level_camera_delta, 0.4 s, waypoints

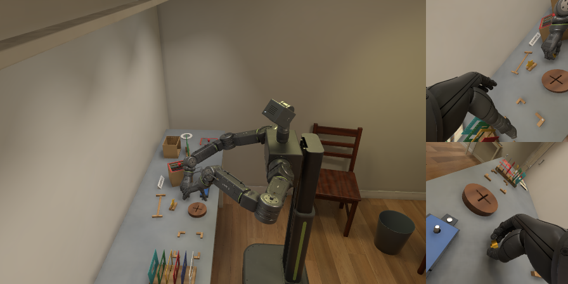R -173 1192 1406, 0 100 0, -26 0 -97, 18, tips 13 24 105, 20 53 106, 5 55 106, -8 34 55, -18 33 49. L -101 951 1097, 0 100 0, 96 0 -29, 81, tips 13 10 103, 18 -89 104, 3 -90 105, -11 -90 102, -24 -88 86. Base. Camera 2079, -1 50 86, 100 2 0

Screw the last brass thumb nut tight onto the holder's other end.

R500509500500500500498t500501499i500500500m500499500r500500500l500500500 L500500500500500500500 B500500500
